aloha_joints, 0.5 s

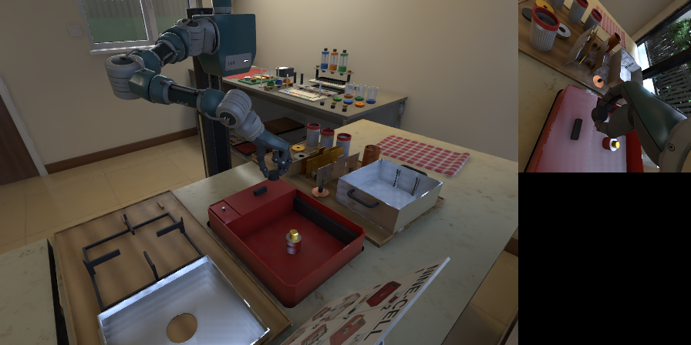R joints 64 63 -77 91 102 -50 -54, 553 -236 885, 12 -5 -99, 35 94 -1, 25, tips 15 25 124, 24 66 125, 6 65 125, -10 43 56, -22 42 51. Torso joints 711. Base. Camera 1025 -724 1277, -64 58 -50, 68 73 -2
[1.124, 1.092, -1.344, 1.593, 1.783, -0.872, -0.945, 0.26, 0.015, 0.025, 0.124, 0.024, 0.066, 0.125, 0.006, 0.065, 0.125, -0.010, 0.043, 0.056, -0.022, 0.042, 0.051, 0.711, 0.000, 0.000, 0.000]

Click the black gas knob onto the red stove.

[1.016, 1.248, -1.266, 1.450, 2.012, -0.953, -1.315, 0.11, 0.015, 0.035, 0.122, 0.023, 0.061, 0.124, 0.006, 0.059, 0.123, -0.010, 0.043, 0.056, -0.021, 0.041, 0.051, 0.711, 0.000, 0.000, 0.000]
